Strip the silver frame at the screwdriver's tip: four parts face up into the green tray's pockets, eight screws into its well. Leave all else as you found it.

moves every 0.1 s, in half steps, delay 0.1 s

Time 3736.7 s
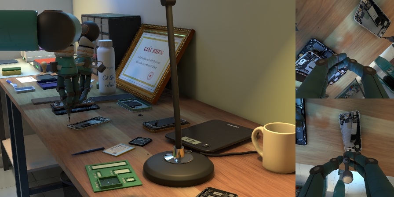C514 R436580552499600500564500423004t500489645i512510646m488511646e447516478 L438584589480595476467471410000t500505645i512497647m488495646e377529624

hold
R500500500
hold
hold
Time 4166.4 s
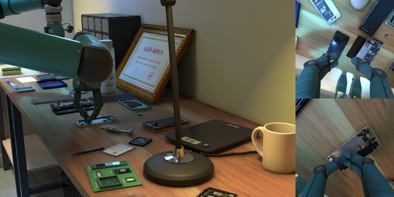C514 R451593558500600499599500484000t500495645i512503646m488503646e467539486 L414558630500600500573500432032t500525645i512476646m488476647e349509666

R510502496
hold
hold
hold
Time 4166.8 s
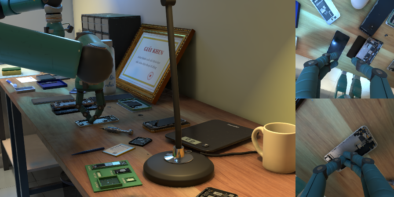C514 R452593558500600500599500484000t500495645i512503646m488504646e467539485 L414558630500600500573500432032t500525645i512476646m488476647e349509666

Rt500503499
R500496500t500502499
R500484498t500504499i500497499m500497499
R499472492t500502499i500498499m500498499
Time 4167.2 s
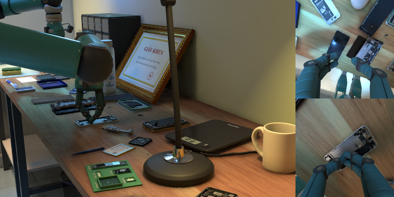C514 R452592558500600500599500484000t500495645i512503646m488503646e467538485 L414558630500600500573500432032t500525645i512476646m488476647e349509666

R497464480
R495462470t500502499
R495466468
R496474474
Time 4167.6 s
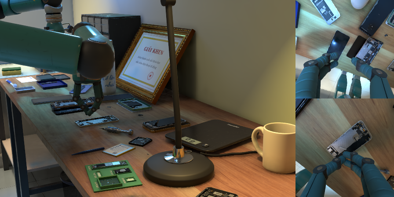C514 R451584552500600500599500484000t500495645i512503646m488503646e468534480 L414558630500600500573500432032t500525645i512476646m488476647e349509666

R498488486
hold
hold
Rt500501500i500499500m500499500
Rt500489504i500512504m500512504
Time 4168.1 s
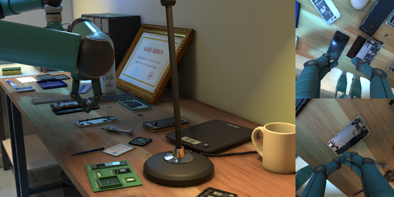C514 R451583551500600500599500484000t500495645i512503646m488503646e468533479 L414558630500600500573500432032t500525645i512476646m488476647e349509666

Rt500470508i500531507m500531507
Rt500448505i500558503m500558503
Rt500446499i500555498m500555498
Rt500463495i500539495m500535496
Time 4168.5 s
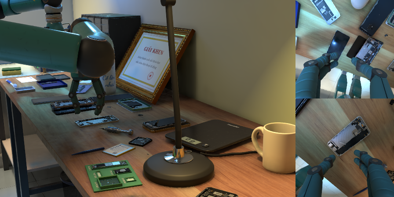C514 R451583551500600500599500484087t500448652i512552652m488552652e468534479 L414558630500600500573500432032t500525645i512476646m488476647e349509666

Rt500478493i500522494m500522494
Rt500487495
Rt500492497
hold
